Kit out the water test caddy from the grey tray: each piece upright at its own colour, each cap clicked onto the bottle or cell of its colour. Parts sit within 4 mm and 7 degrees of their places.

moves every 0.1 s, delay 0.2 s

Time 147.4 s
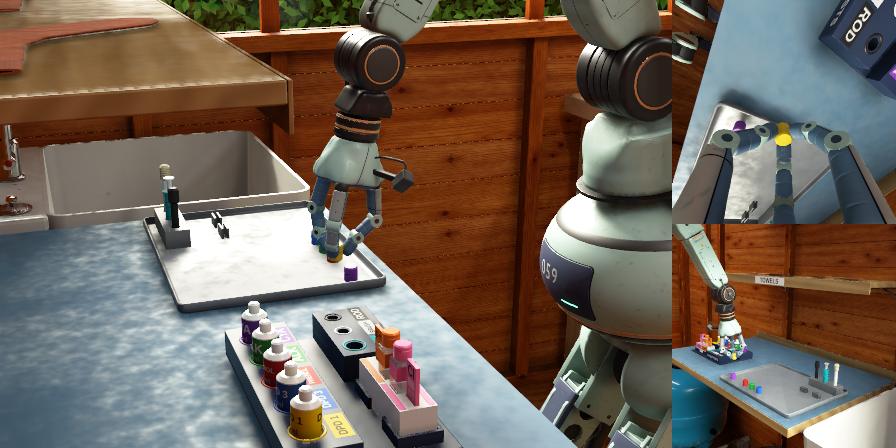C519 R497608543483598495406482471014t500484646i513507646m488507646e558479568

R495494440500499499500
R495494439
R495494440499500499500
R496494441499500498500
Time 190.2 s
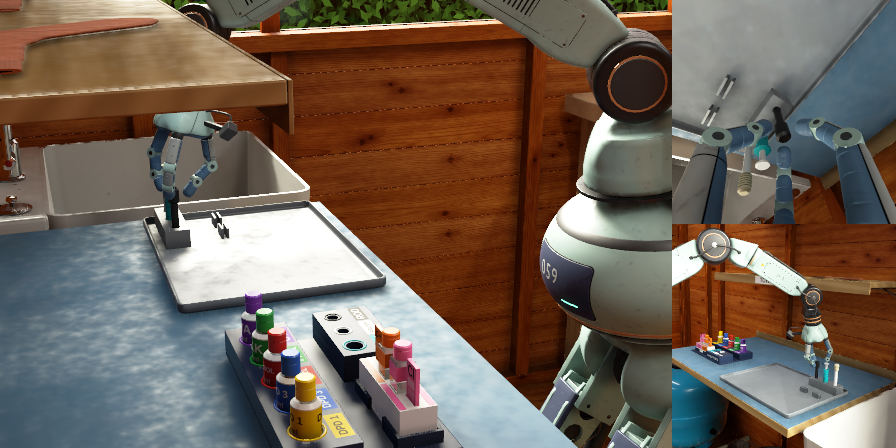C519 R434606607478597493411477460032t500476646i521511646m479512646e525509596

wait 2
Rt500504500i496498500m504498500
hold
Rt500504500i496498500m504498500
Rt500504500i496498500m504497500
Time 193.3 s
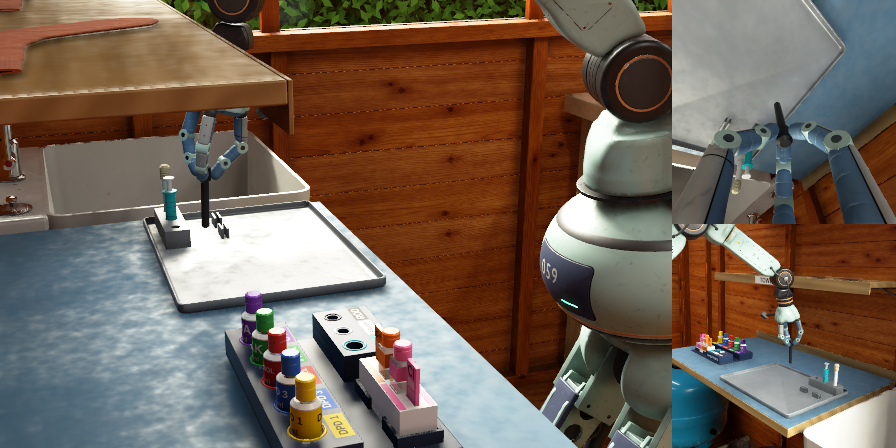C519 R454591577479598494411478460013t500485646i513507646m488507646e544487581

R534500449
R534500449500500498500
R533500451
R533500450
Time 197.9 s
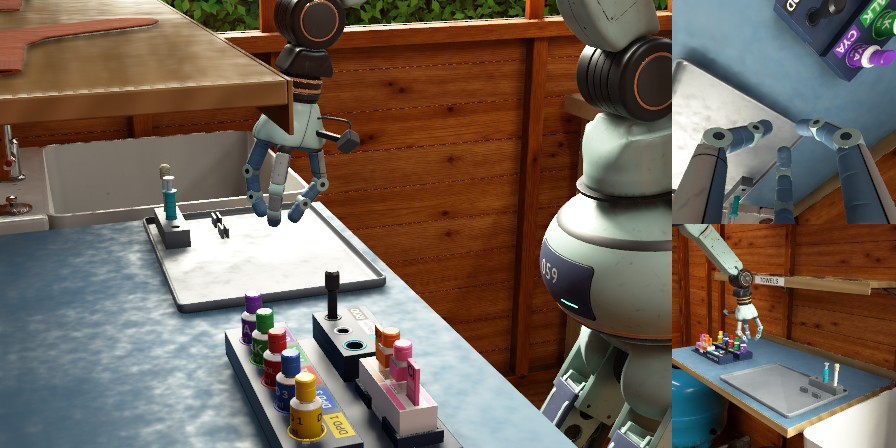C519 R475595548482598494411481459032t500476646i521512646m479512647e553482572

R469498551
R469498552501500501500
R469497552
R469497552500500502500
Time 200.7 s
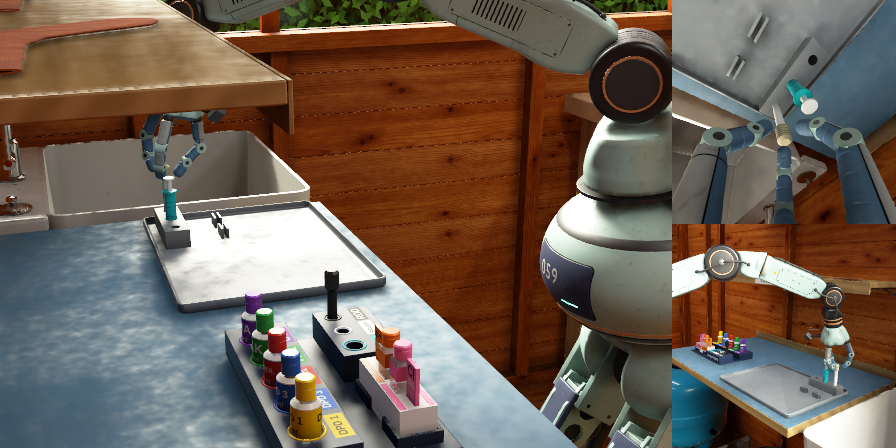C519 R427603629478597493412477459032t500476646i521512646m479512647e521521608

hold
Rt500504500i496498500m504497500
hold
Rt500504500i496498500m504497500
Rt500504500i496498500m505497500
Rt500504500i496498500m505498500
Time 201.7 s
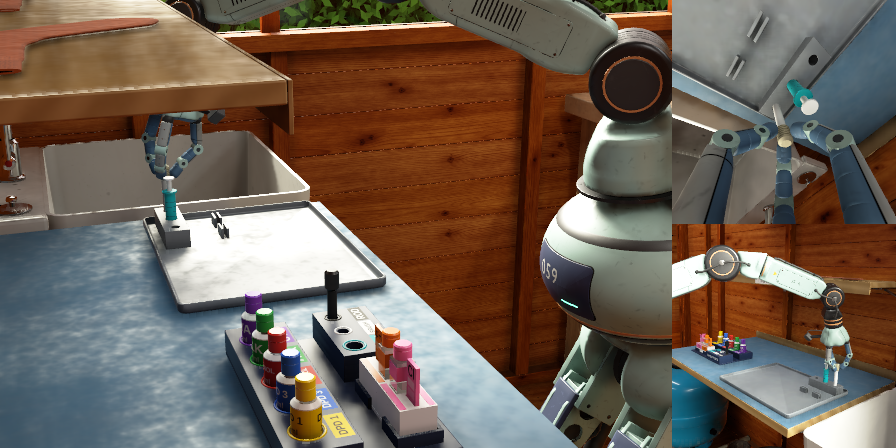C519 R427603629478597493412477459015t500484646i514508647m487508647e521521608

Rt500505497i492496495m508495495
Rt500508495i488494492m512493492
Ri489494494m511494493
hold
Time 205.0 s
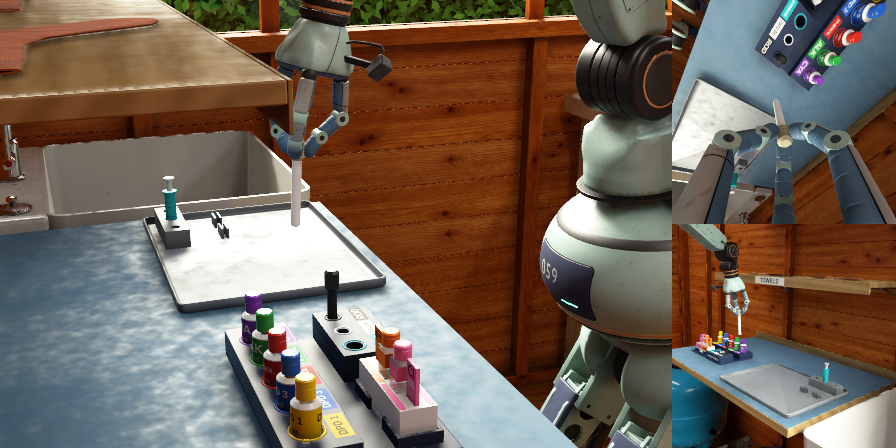C519 R489571521478597495411478459012t500485646i513507646m489506646e569474567

R518533469
R511534481
R505530491
R502524497
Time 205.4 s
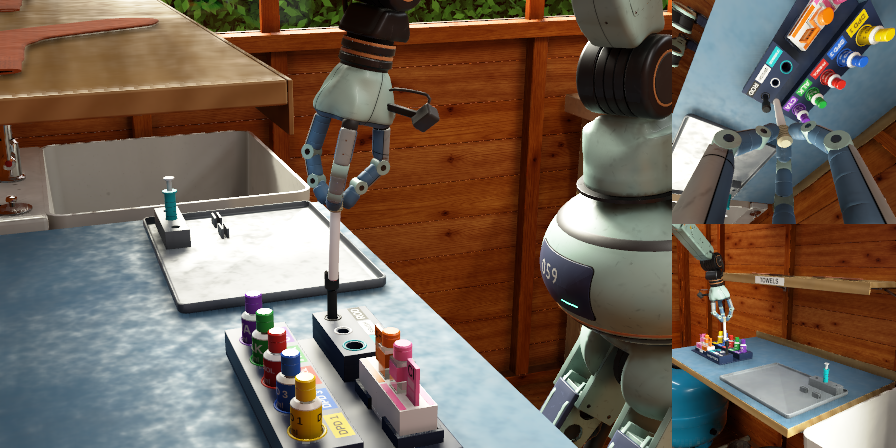C519 R498583505478598495411478459012t500485646i513507646m489506646e566478558

R500513500
hold
hold
hold
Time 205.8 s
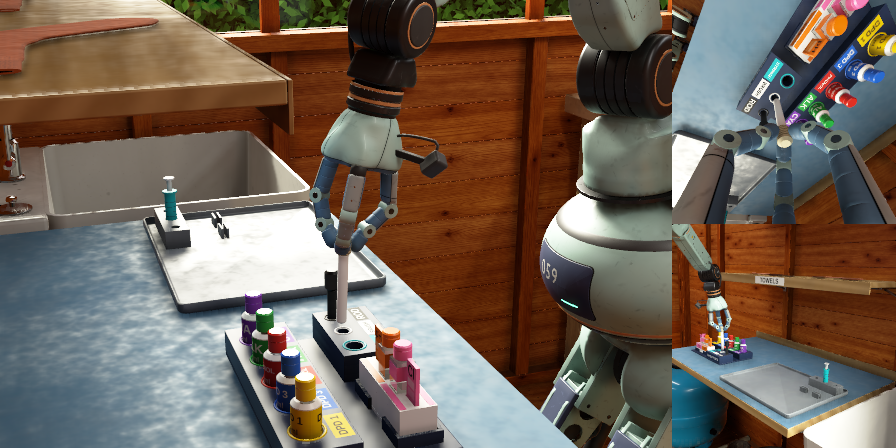C519 R499591503479598495411478459012t500485646i513507646m489506646e564480556

R500502500500500498500
R499504500501500496500
R499504500
R500504500
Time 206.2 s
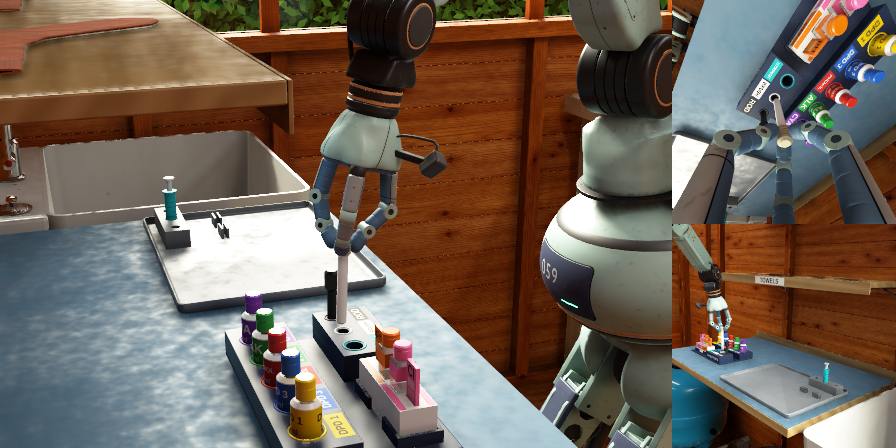C519 R499592503481598495411480459012t500485646i513507646m489506646e563481555

R500504500
R500506500
R500509500
R500511500
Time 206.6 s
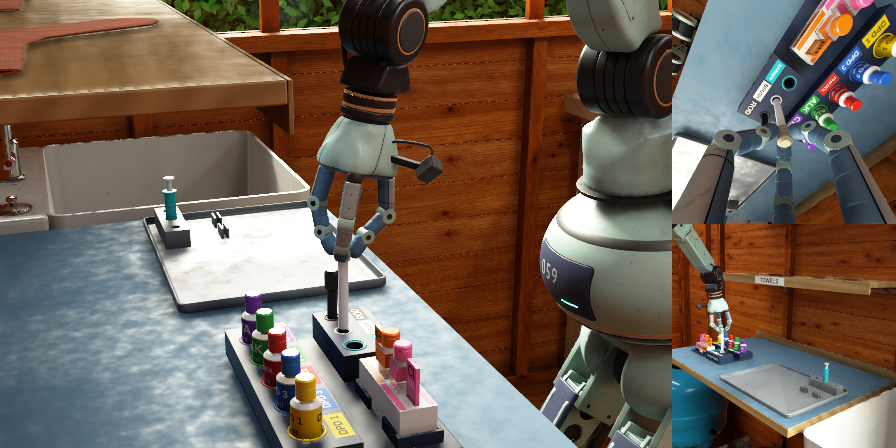C519 R499594503482598495411482459012t500485646i513507646m489506646e562482555

R500513500
R500514500
R500513500
R500509500
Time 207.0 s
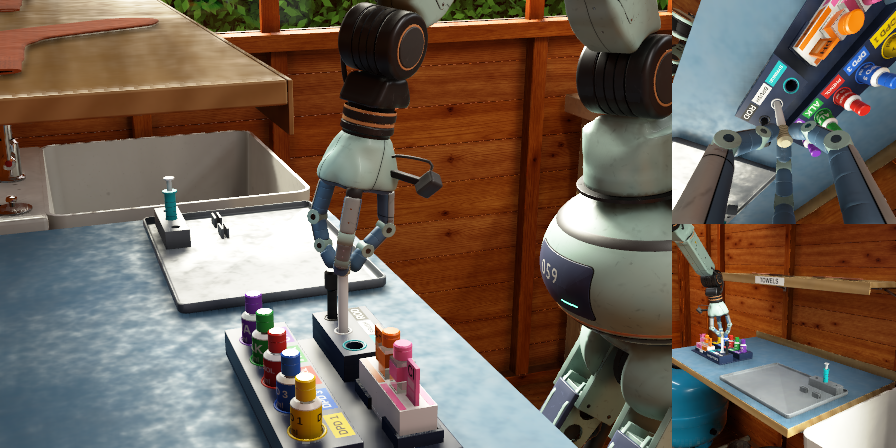C519 R499599503482598495411482459012t500485646i513507646m489506646e560484553

R500504500
hold
hold
Rt500504499i495497498m505497498
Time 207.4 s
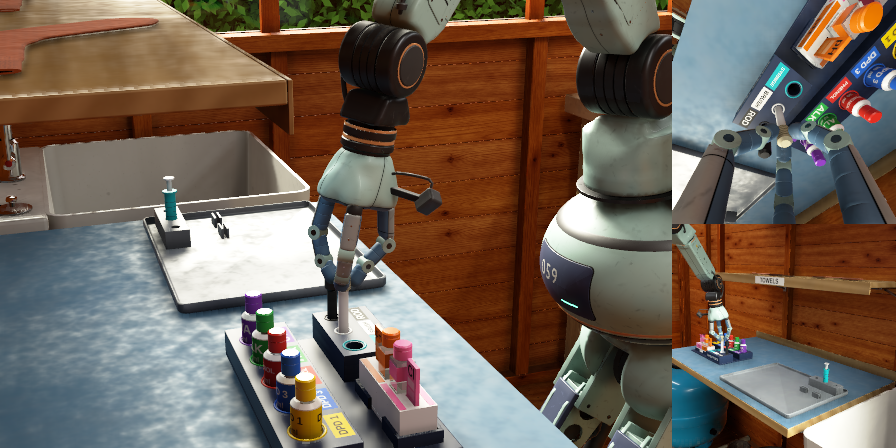C519 R499602503482598495411482459012t500485646i513507646m489506646e559485552

R500499500t500501500i499500500m501500500
R500498500t500498500i502501500m498501500
R500496500t500496499i503502499m497502499
R500490500t500492499i507504499m491505499
R499484501t500493500i506504500m492505500
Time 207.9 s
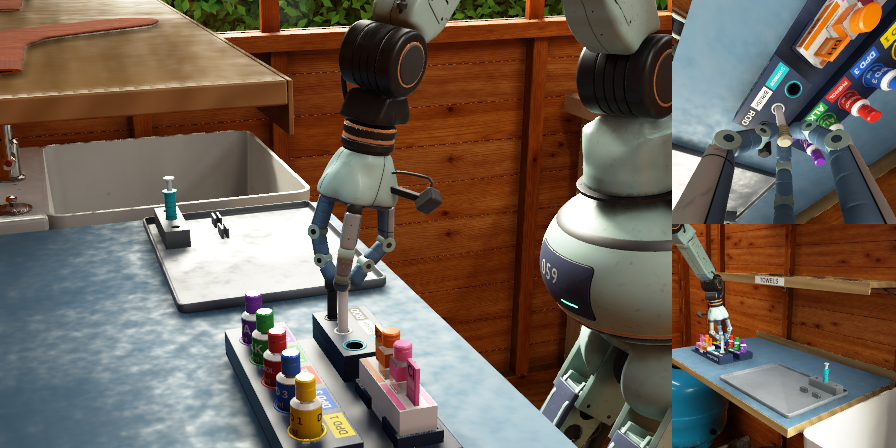C519 R499602503482598495411482459016t500483646i514508646m487507647e559484552

R496481508500499500500t500496501
R490483517i502501501
R482489530500498500500
R474495541501497500500
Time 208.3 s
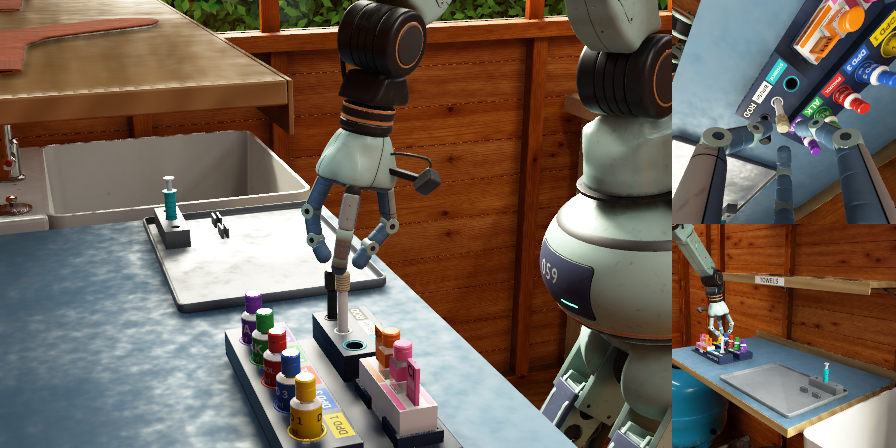C519 R498595506482598495411481458031t500476646i520512646m480512646e561481556

R470499549501497501500
R468500552501497501500
R469500552501497501500
R469501552501497501500
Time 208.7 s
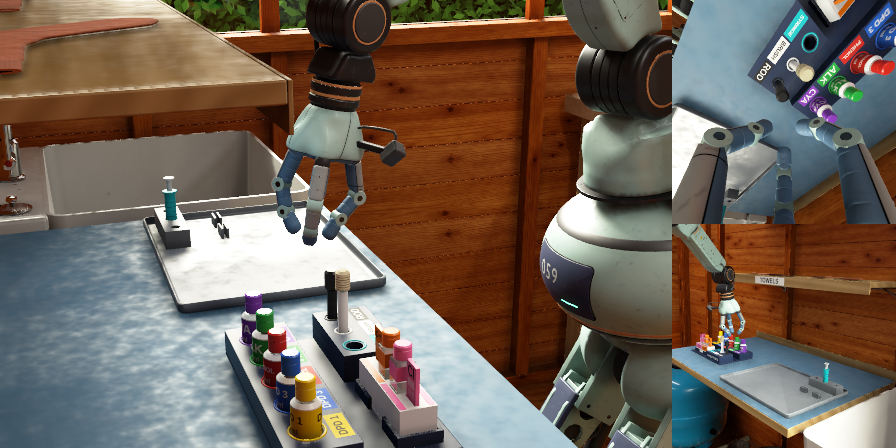C519 R487593524482598495413481455032t500476647i521512647m479512646e558480564

R468501552501497501500
R468500553501497501500
R469500552501497501500
R469500551501496501500
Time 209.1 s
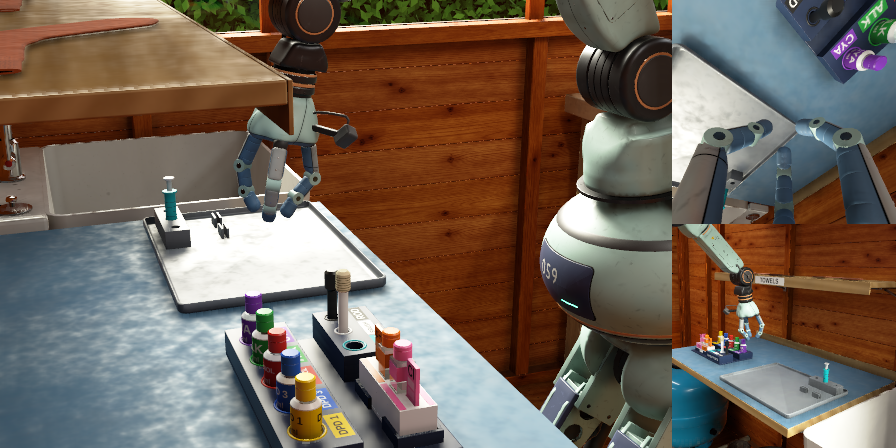C519 R473593547481598494415481450032t500476647i521512647m479512646e552482572

R468500552501496501500
R468500552501497502500
R469500551501497502500
R470500551501497501500
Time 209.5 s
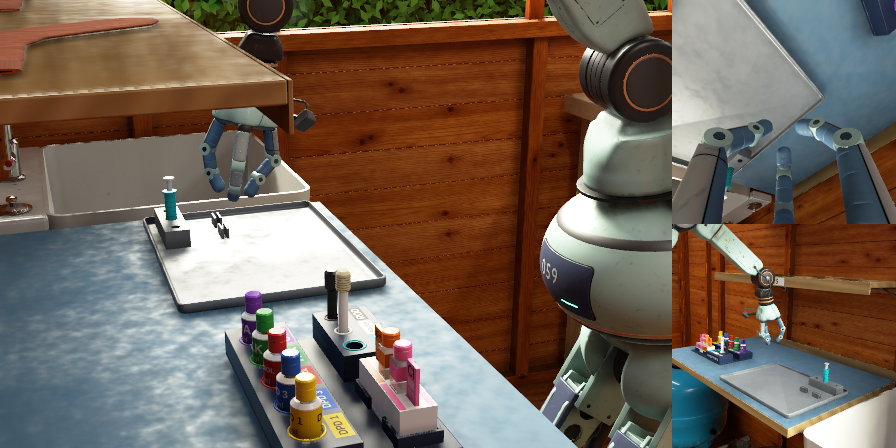C519 R459593570480598494418480446032t500476647i521512647m479512646e545487580

R469500551501497501500
R468501551501497501500
R469501551501497502500
R471501549501497502500
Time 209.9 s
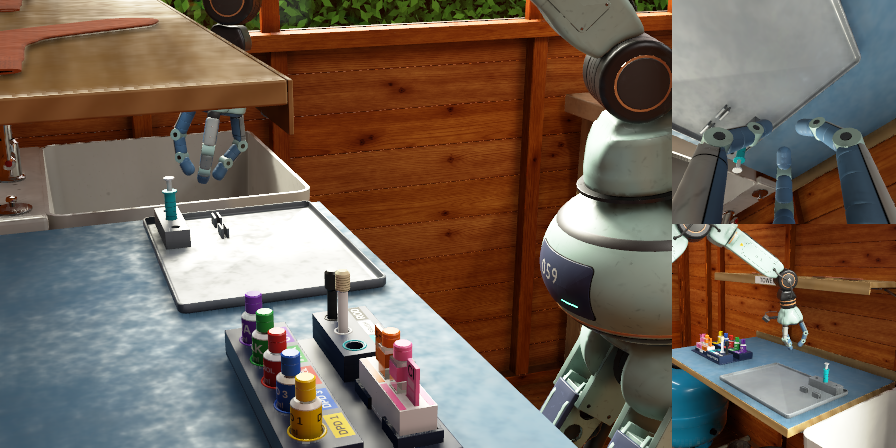C519 R446593592479598493421479442032t500476647i521512647m479512646e535495590

R475501542501498501500
R479503535501498501500
R484507526
R490510516500499501500
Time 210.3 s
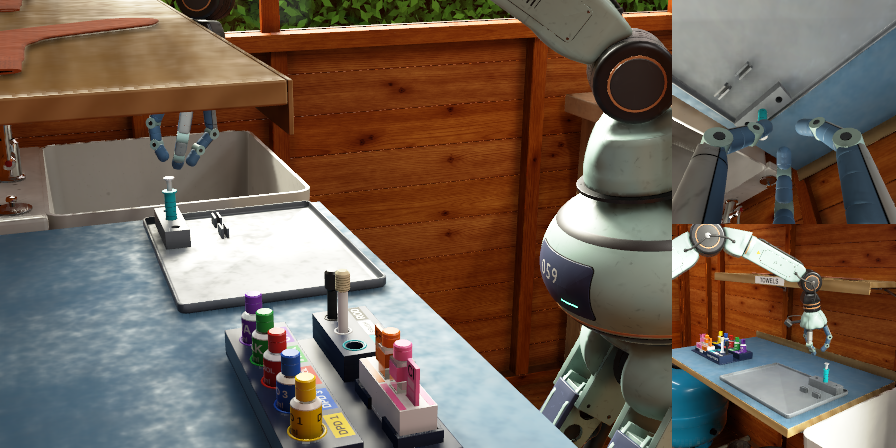C519 R434593612479597493424479438032t500476647i521512647m479512646e527507599

R495508507
R499503502
hold
hold
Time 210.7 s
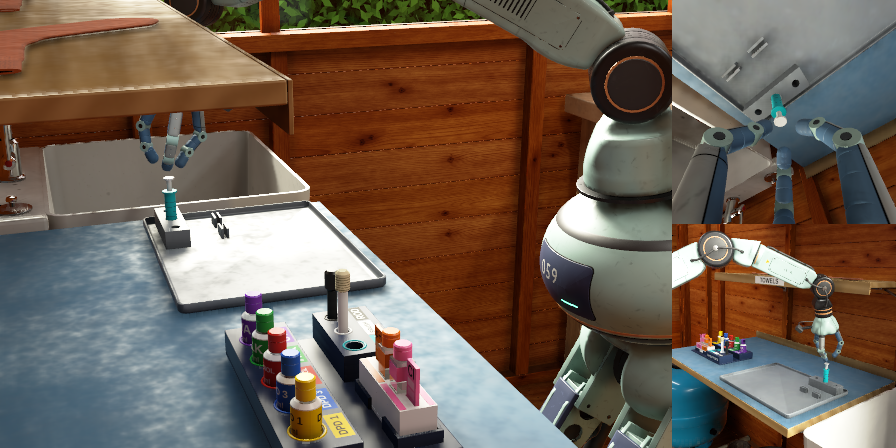C519 R430596618478597493425478437032t500476647i521512647m479512646e525511602

R500506500
R500512499
R500518499
R500521500
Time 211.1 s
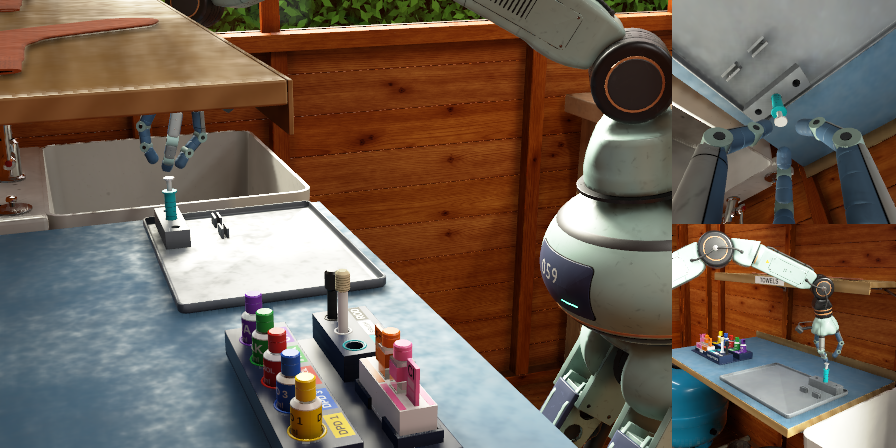C519 R430598618478597493425478437032t500476647i521512647m479512646e524512602

R500522500
R500521500
R500518500
R500514500
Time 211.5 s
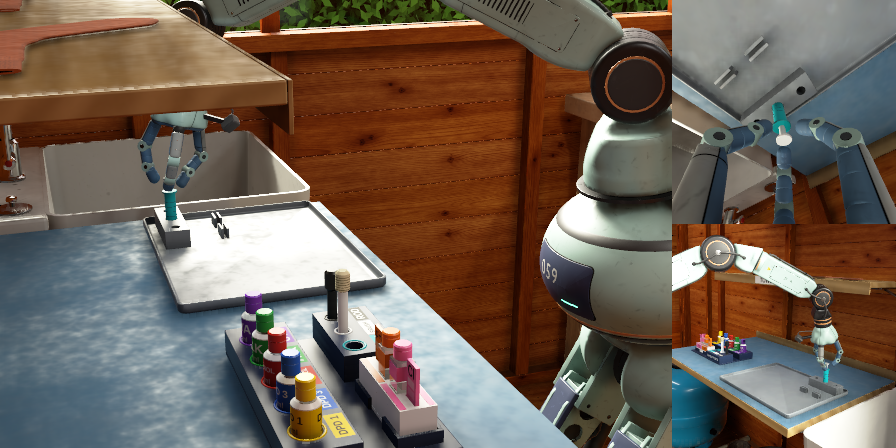C519 R430607618478597493425478437032t500476647i521512647m479512646e522515602

R500507500
hold
hold
Rt500505500i495498500m504498500
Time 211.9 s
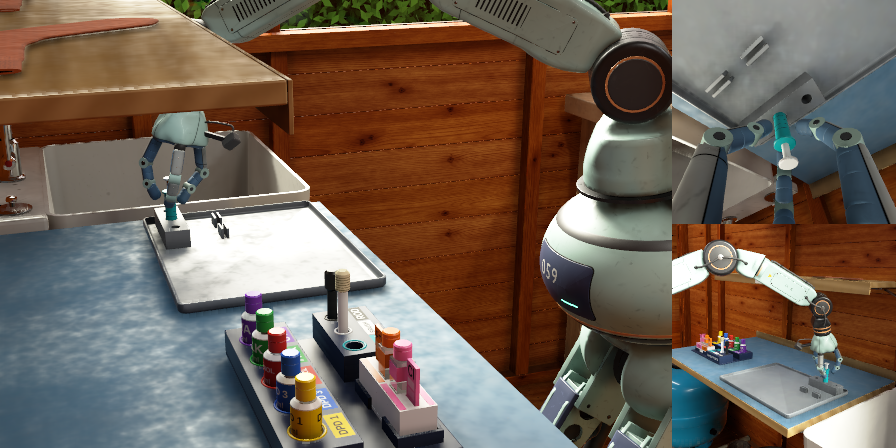C519 R430612618478597493425478437032t500476647i521512647m479512646e522517602

hold
Rt500505500i495498500m504498500
Rt500505500i495497500m504497500
Rt500505500i496497500m504497500
Rt500505500i495497500m504497500
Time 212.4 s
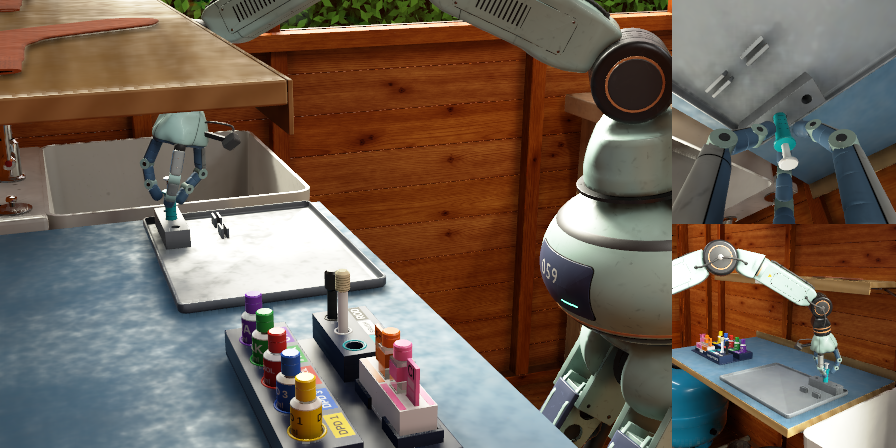C519 R430612618478597493425478437022t500482647i516510647m483510646e522517602

Rt500501500i499499500m504498500
Rt500502499i497498498m502499499
R500501500t500505497i493495496m506497497
Rt500509496i489493494m510495495
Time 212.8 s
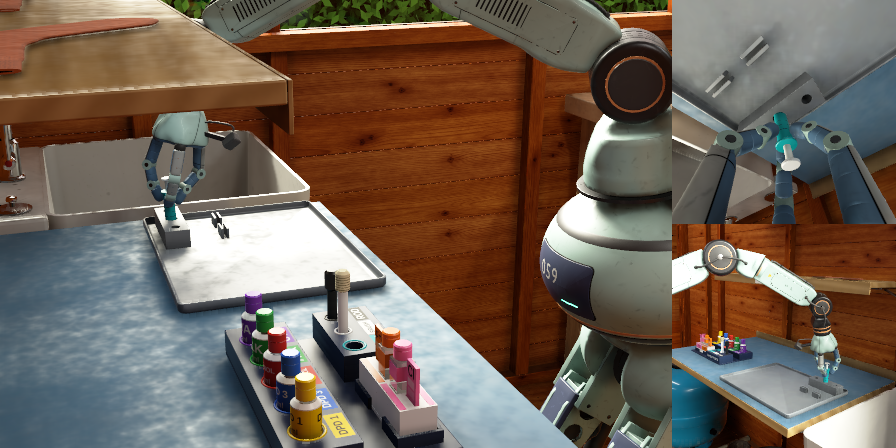C519 R430612618478597493425478437016t500485647i514508647m486508647e522517602

Rt500509496i488493494m511494494
Rm510494494
hold
hold
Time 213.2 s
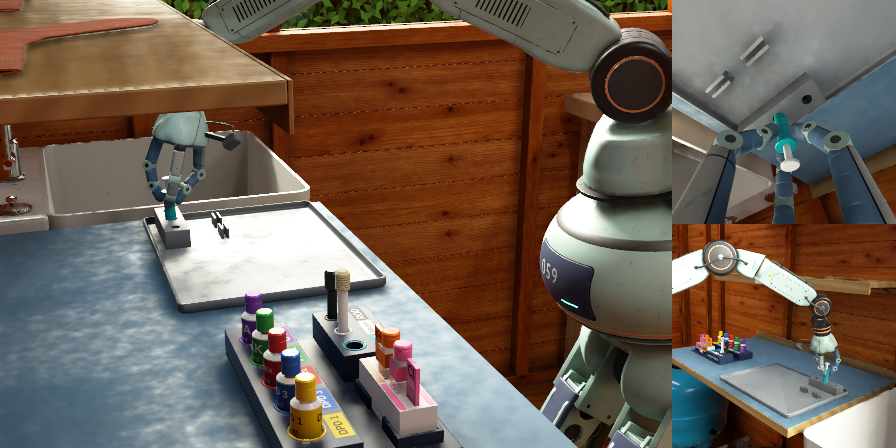C519 R430612618478597493425478437013t500486646i513508647m487508646e522517602

R500490500
R500480500t500506497i492495496m506496497
R500474500
R501473498
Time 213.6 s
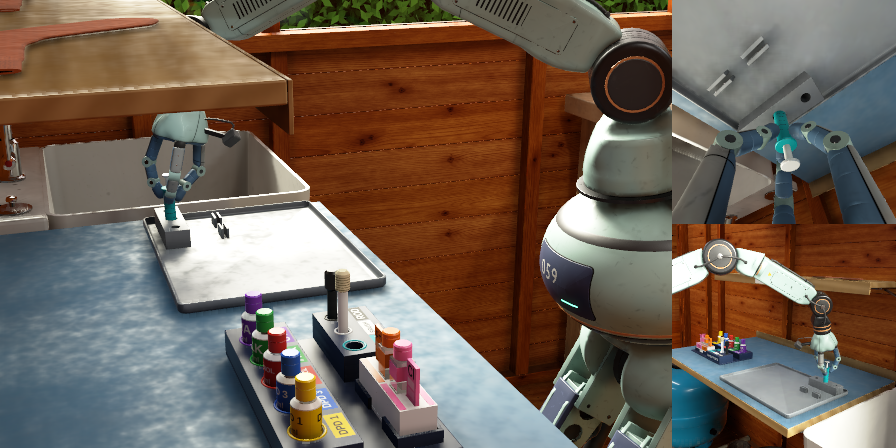C519 R430608618478597493425478437014t500486646i513508647m487507646e523515602

R504468492i493495496
R509465483
R518465470
R524469459
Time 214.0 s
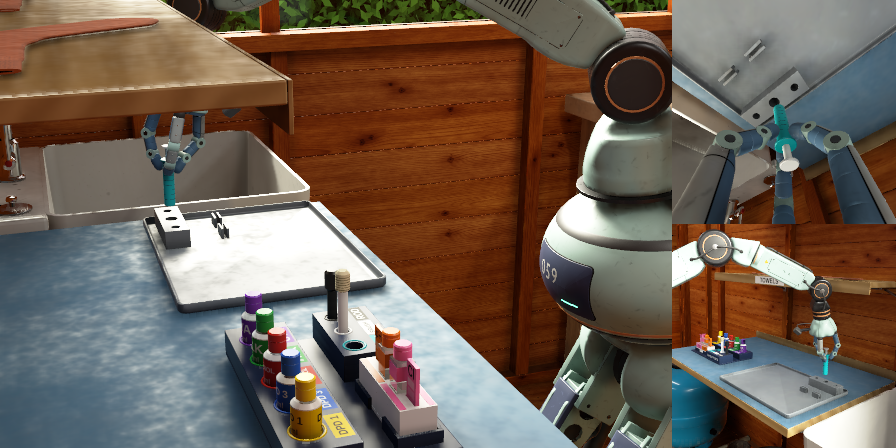C519 R432594614477597493425478437014t500485646i513508647m486507646e527507600

R528476452
R530484450t500508497i491494495m508496496
R530488449500500500500t500508496m509495495
R530490449t500509496i489493494m510495495
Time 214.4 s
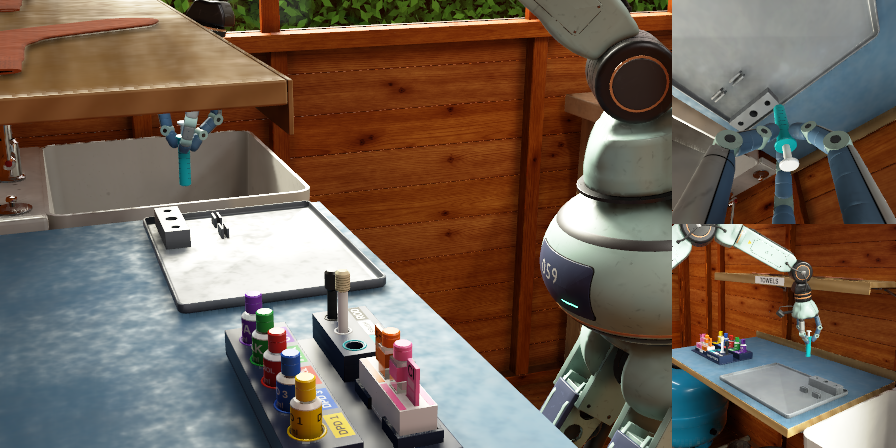C519 R444584594477597493425478437014t500485646i513507647m486507646e539492589

R531490447
R531490448
R531490448
R530491448
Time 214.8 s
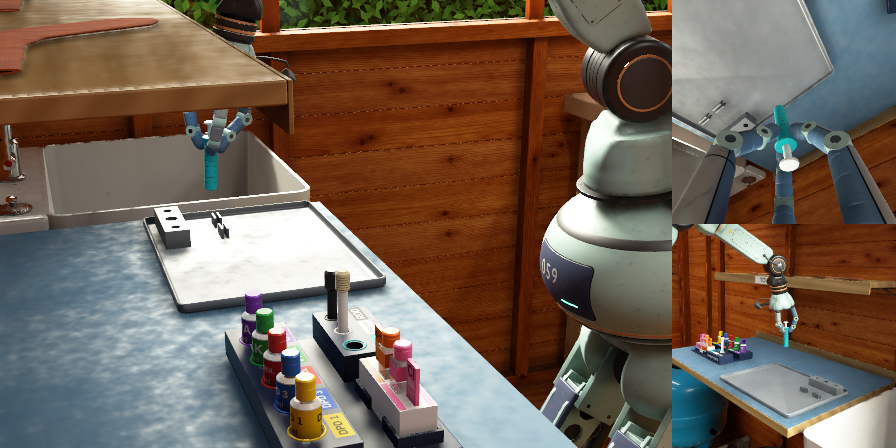C519 R457579572477597494425478437013t500486646i513507647m487507646e551482581

R530491448500500500500
R530490448
R530490448
R531492448
